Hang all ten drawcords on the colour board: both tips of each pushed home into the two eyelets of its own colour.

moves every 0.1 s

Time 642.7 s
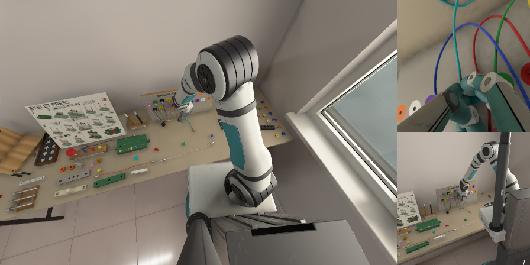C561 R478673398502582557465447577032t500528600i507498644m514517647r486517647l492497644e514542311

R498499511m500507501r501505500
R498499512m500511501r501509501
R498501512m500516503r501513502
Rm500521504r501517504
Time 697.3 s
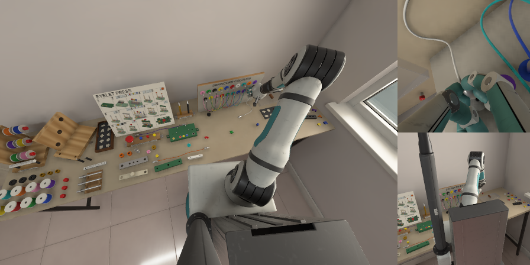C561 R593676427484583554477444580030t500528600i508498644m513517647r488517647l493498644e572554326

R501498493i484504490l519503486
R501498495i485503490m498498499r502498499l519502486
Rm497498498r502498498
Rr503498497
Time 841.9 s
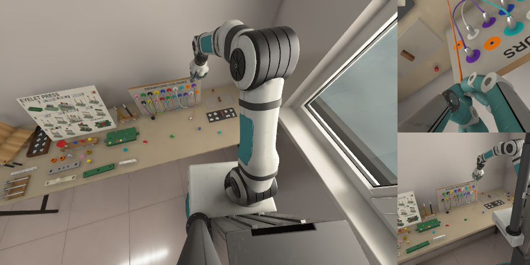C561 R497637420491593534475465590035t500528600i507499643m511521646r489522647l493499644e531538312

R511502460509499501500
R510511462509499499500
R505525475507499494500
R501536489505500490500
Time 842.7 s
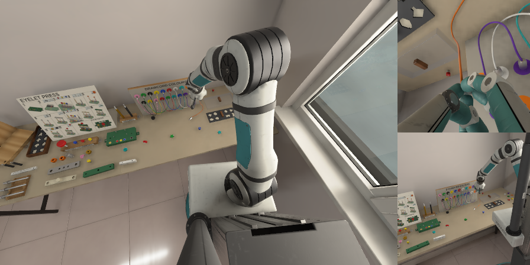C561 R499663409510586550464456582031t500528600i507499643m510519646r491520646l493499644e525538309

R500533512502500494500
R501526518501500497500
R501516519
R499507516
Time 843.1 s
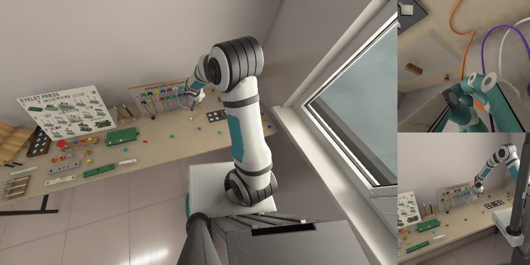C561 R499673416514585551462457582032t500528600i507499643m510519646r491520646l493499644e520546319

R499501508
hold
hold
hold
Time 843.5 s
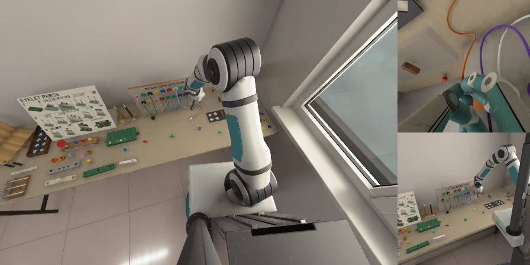C561 R498674418514585551462457582031t500528600i507499643m510519646r491520646l493499644e520547321

hold
hold
hold
hold
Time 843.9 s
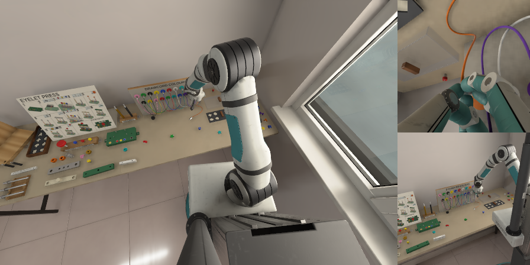C561 R498674418514585551462457582032t500528600i507499643m510519646r491520646l493499644e520547321

hold
hold
hold
hold
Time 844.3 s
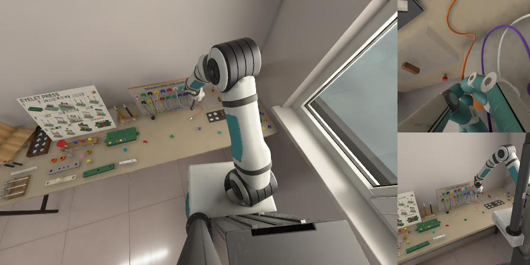C561 R498674418514585551462457582031t500528600i507499643m510519646r491520646l493499644e520547321

R502499500505499501500
R502499501508498502500
R501499500509497503500
R501499500509497503500
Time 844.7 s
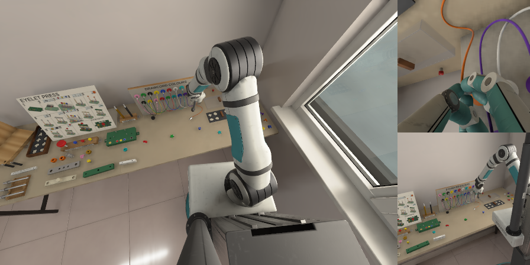C561 R498674419509579561461447575031t500528600i507499643m510519646r491520646l493499644e520547320

R502499500509497502500
R502499500509497502500
R500499501507497502500
R499499502
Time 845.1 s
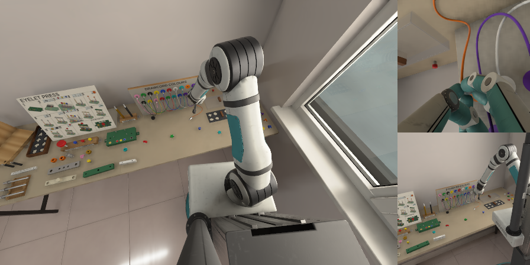C561 R498673419505572569459438567031t500528600i507499643m510519646r491520646l493499644e521546320

R500499503501500501500
R500499503
R500499502
R500499502
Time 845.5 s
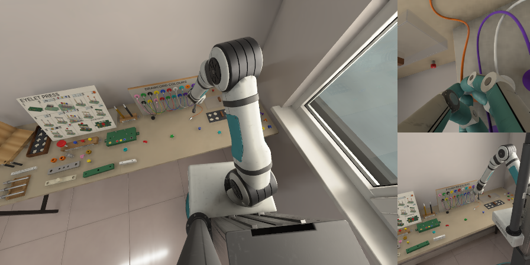C561 R498673421504572569460438567031t500528600i507498643m510518646r491520646l493498644e520547321

R500498503
R499498505
R499497506499500500500m502498501r497496501
R499497506498501499500r497497501
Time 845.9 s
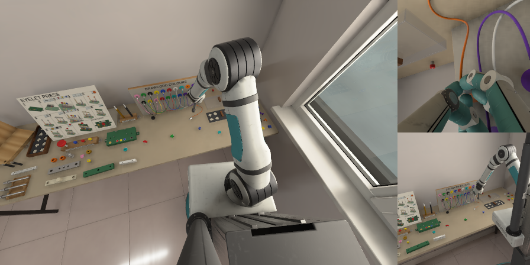C561 R497673422505573568460439568030t500528600i507495644m511518647r489518647l494495644e520547322

R500497507498501499500m502498500r497496501l519503486
R500498507498501499500r499499500
R500498507498501500500i482510487l518504487
Rr501499499l518505487
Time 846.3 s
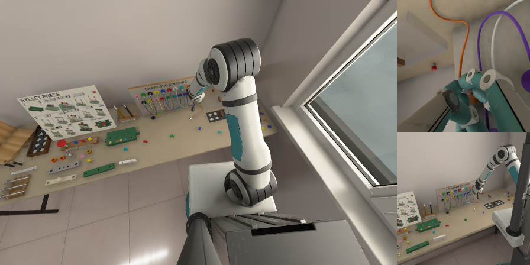C561 R497673422506576565460442571030t500528600i507494644m512516647r487516647l494493644e520548322

hold
R501498506501500500500
hold
hold
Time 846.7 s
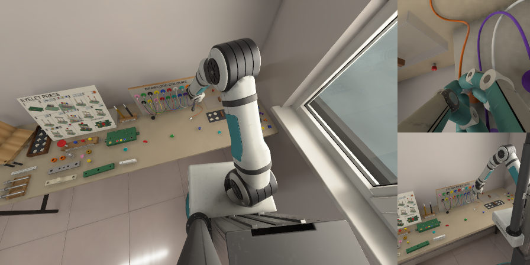C561 R497673422506576565460442571030t500528600i507494644m512516647r487516647l494493644e520548322

R501498506r502501500
R502499506r503501499
R503500506500501500500r504501499
R503501506499501500500r505501499
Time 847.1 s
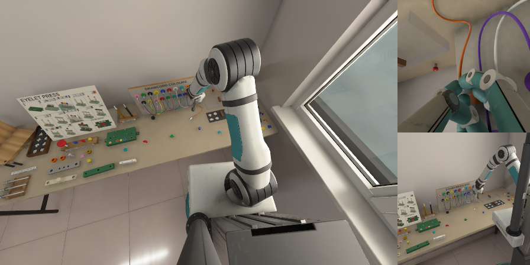C561 R498674422507576564460443572030t500528600i507494644m512516647r488518647l494493644e520548322

R503501506498500499500r505499499
R502501506498500499500r504498499
R501500506499501500500
R500499505499501500500
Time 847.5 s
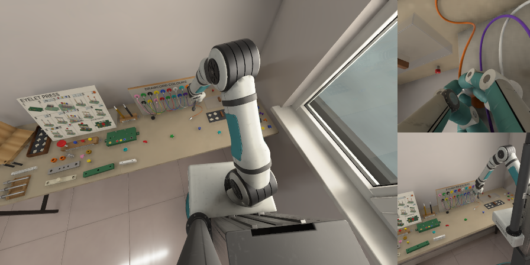C561 R498675423509578562460446574030t500528600i507493644m513516647r489517647l494493644e520549323

R501499503499500500500
R501498500
R501498498500500500500
R501499496m498500500r498498500
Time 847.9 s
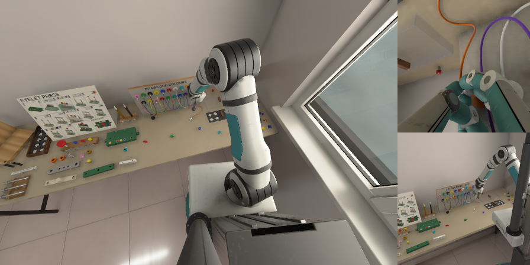C561 R499675422509579561460446574031t500528600i507496644m513517647r489518647l494495644e520548322

R501499495m496500499r497497499l519503486
R501498493i482507487m495500499r497496499
R501497494m495499498r499496498l520499486
Ri481504487m497497499r502498499l521498486
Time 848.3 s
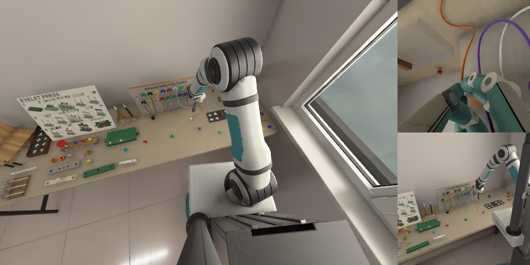C561 R499674420509578561460446574030t500528600i507498643m510518647r485514646l493498644e520547321

Rm499496499r505500499
hold
hold
R500497497500492500500
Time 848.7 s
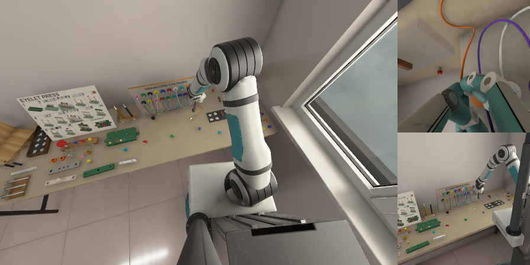C561 R499674419508579561459446574028t500528600i507498644m511516647r487515646l493497644e521547321

R499496495501486501500
R500497496501490501500
R500499499500496500500m501501500r501503501
R500499502m502502500r502505502
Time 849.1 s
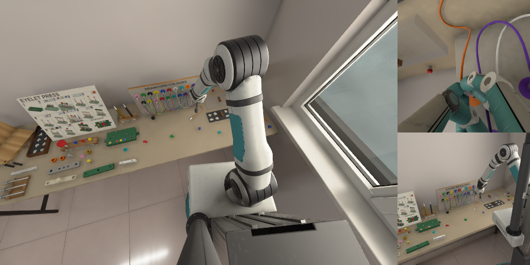C561 R498674419500578562450446568029t500528600i507498644m512516647r488516646l493497644e523546320

Rm502503500r503506502
R501498501m501502500
R500499502m499500500r501502500
R500499503m499499500r499498499
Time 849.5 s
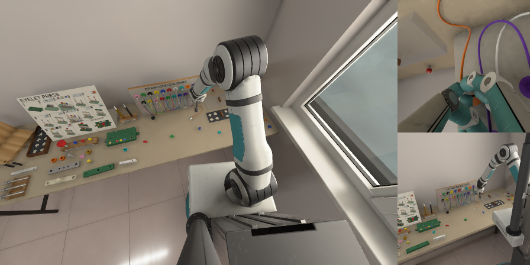C561 R498674420500578562450446568033t500528600i507498644m513518647r490520648l493497644e523546320

R500499503
R500499502
R500499502
R500498503
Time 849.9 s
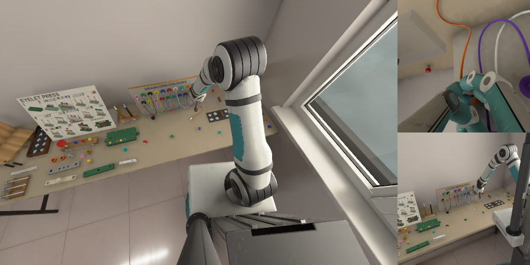C561 R497674421500578562450446568031t500528600i507496644m512517647r489518647l494496644e522547321

R500497504501502500500
R499497505500503500500r500498500
R499498506499504500500
R499498506499505500500i483509487l519504487
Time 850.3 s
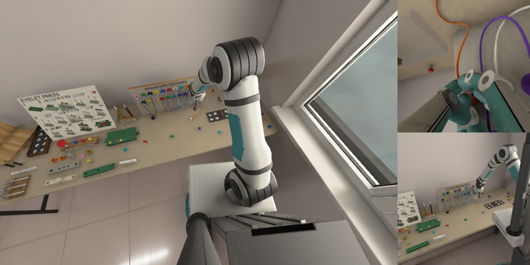C561 R497673422503579561454447571030t500528600i506493644m512517647r488517647l495492644e522547322

R498498506499505499500i483510487l518505487
hold
Ri484511488
R499498506
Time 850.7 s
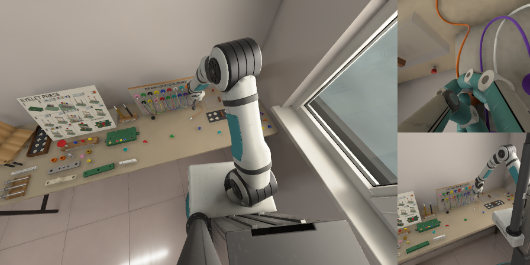C561 R497673422506580560456449573030t500528600i506493644m512517647r489517647l495492644e520548322

hold
hold
hold
R500499505
R500500504500501501500
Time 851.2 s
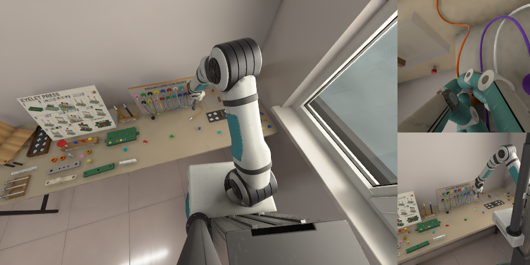C561 R497674422506580560456449573030t500528600i506493644m512517647r489517647l495492644e520548323

R500501504
R500501504
R501501504500501500500
R501501504499502500500
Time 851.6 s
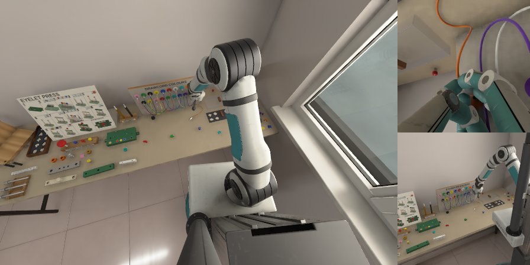C561 R497675422507581559457449575030t500528600i506493644m513517647r489517647l495492644e520548323

Rm499499500
R500499502501501500500m498499500
R500499501501501500500m496499499r500500499
R501499499m494498499
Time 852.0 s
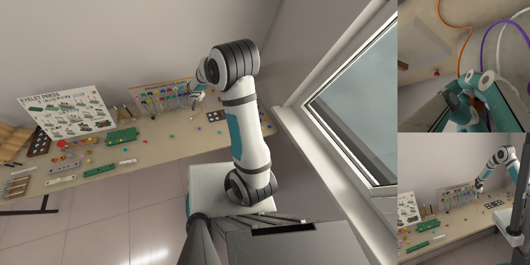C561 R498675422508581558458450576031t500528600i506494644m514517647r488517647l494493644e520549323

R502498497500501500500m493498498
R502498495501502500500m493496497
R502497494503501501500
R502496494504500501500
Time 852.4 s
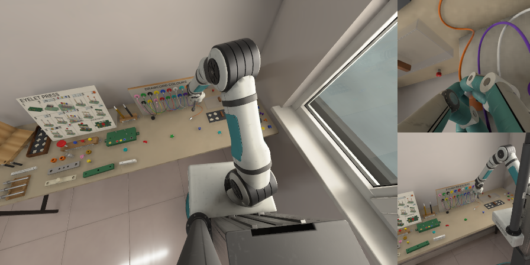C561 R498675420509580560460448575030t500528600i506498644m510517647r486517647l495497644e520548321

R501495495505500501500
R500496497505499502500
R500498498503499501500
hold
